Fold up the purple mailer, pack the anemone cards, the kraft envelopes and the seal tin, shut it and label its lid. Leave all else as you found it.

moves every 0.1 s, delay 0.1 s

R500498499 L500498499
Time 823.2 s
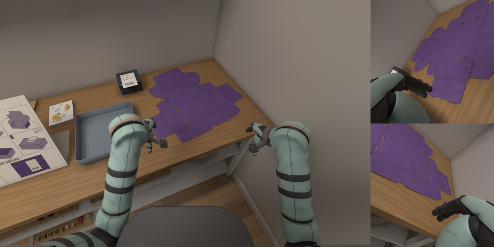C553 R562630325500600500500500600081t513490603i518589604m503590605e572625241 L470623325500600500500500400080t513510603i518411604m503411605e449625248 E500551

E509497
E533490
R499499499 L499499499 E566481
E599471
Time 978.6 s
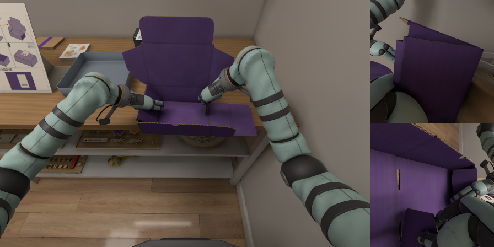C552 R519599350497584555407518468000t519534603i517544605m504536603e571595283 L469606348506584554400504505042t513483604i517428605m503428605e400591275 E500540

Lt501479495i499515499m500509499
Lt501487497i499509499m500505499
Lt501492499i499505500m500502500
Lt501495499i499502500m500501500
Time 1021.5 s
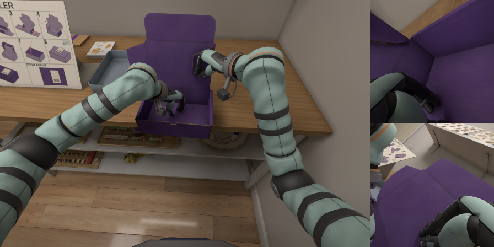C552 R510573355467584543449446567000t512534604i518541605m503539604e566602279 L492608345500600500428500430021t513477605i518444605m504443605e415581290 E500540

R498500515
Lt499508501
R500499501
hold
hold
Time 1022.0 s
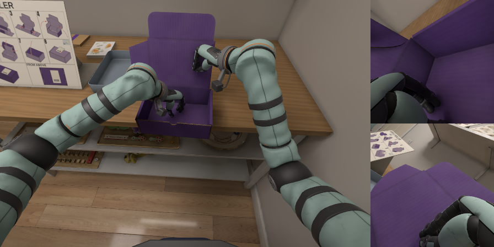C552 R509573360468585542450447569000t512533604i518541605m504539604e564599282 L492608345500600500428500430021t513477605i518444606m504443605e415581290 E500540

Lt499508500
hold
Lt499508500
hold
R500499499
R501499491501499500500 Lt499503501
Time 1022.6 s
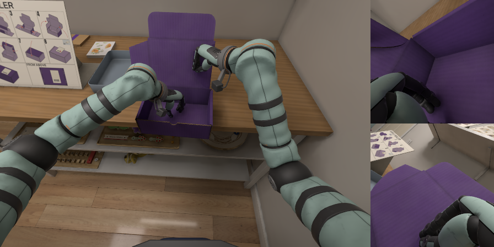C552 R509573360468585542450447569000t512533604i518541605m504539604e564599282 L492608345501600500428501430025t512482604i518444605m504443605e415581290 E500540

R504499482502498501500 Lt499502501
R509499476502496502500e508514486 Lt499501501i500495500
R513500475503495503500
R519501478505493504500 Lt500501500
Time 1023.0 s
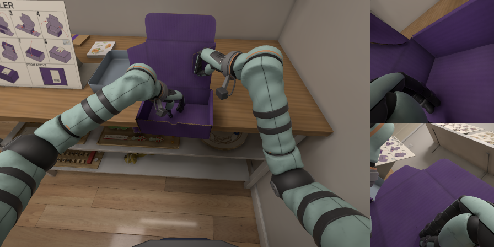C552 R511573353466583544449445566000t512534604i518541605m503540604e566602278 L492608345501600500428500430025t512481605i518443605m504443605e415581290 E500540

R523502483505492505500 Lt499500500
R525501489504492505500 Li500499500
R522500495504493504500 Lt500499501i500499501
R513500498 Li500500501
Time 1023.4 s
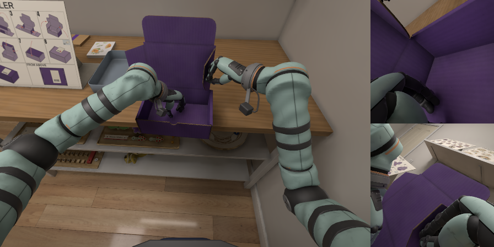C552 R520574346456577545446437556000t512534604i518541605m503540604e575608271 L492608345500600500428500430026t512481605i518441605m504443605e415581290 E500540

R504500500500498501500 Lt500498500
R500499500 Lt500497500i500500501
R500499500500500500500
R501500499499500499500 Li500501500
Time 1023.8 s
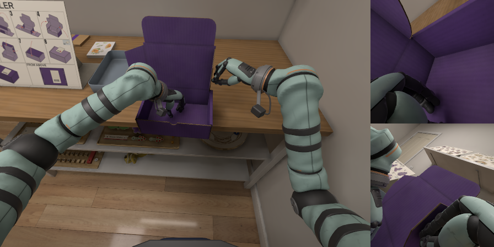C552 R523574345452575545446434552000t512534604i518541605m503540604e578608269 L492608345500600500428500430026t512481605i518442606m504443605e415581290 E500540

R503500495496501495500t501498500i500504501m500505501 Lt500496499
R506499490492502492500t500490500i501514502m500511501 Lt500495499
R508500486489502490500t500484500i501519501m500519501e516485510
R507500485488503488500t500486500i500518500m500515500e517482512 L499505499t500494499i500502500
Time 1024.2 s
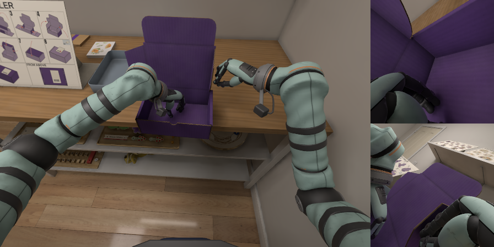C552 R525574343458581541442441557000t512531604i518544606m503545605e582605270 L492608345500600500428500430026t512481605i518442606m504443605e415581290 E500540

R502501483488504488500i500512498m500510500e516480513 L498496499
R495502480488504489500i499506499e513479513 L497484499t500494499
R486503479488505489500t501499500i499501499m500502500e505479516 L492468497t500499499
R476504479488507490500 L486457493t500502500
